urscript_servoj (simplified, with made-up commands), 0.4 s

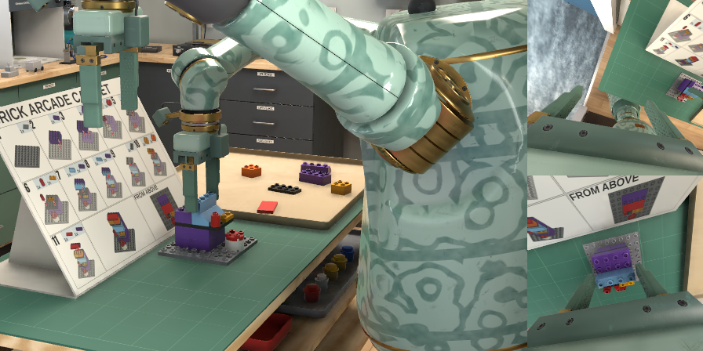R joints 111 39 -108 115 -113 92 57, 437 -156 87, -2 0 -100, -18 -98 0, 70. L joints 142 44 -110 104 160 -116 94, 446 217 307, 0 0 -100, 0 -100 0, 110. Torso joints 290. Base. Camera 51 1220 499, 19 -95 -25, -98 -20 1
right: servoj([1.9286, 0.6866, -1.8837, 2.0045, -1.9703, 1.6000, 0.9913])
right: rq_move(92)
left: servoj([2.4848, 0.7652, -1.9194, 1.8075, 2.7956, -2.0179, 1.6386])
left: rq_move(0)
set_torso([0.290])
set_base([0.000, 0.000, 0.0000])

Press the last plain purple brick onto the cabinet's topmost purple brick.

right: servoj([1.9401, 0.6882, -1.8763, 2.0069, -1.9608, 1.6104, 0.9862])
